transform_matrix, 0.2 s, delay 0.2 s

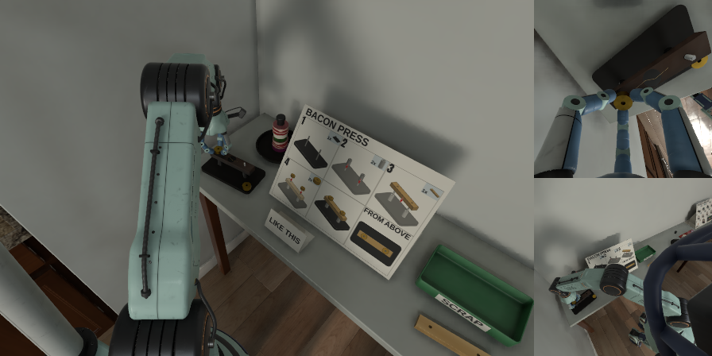R 542 281 85, 0 0 -100, -96 -27 0, 26, tips 0 -20 146, 18 10 146, -19 11 147. Base. Camera -71 -189 811, 59 29 -76, 43 -90 -1
matrix: 0.265 -0.964 0.001 0.542 -0.964 -0.265 -0.001 0.281 0.001 -0.001 -1.000 0.085; gripper: 0.026; thumb: 0.000 -0.020 0.146; index: 0.018 0.010 0.146; middle: -0.019 0.011 0.147
base: 0.000 0.000 0.000

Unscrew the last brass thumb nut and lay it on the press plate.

matrix: -0.455 -0.891 0.001 0.542 -0.891 0.455 -0.001 0.281 0.001 -0.001 -1.000 0.085; gripper: 0.036; thumb: 0.000 -0.026 0.146; index: 0.022 0.013 0.146; middle: -0.022 0.013 0.147
